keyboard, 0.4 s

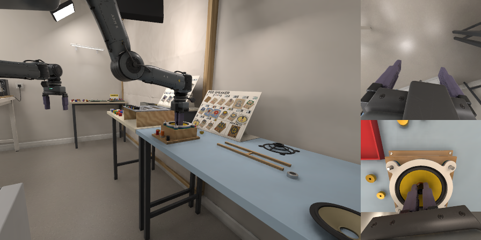R 0 181 877, 0 100 0, 70 0 -71, 15. L -713 129 946, 0 100 0, 100 0 -1, 94. Camera 1055, 1 18 98, 100 -4 0

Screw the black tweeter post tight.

R> e48 x15
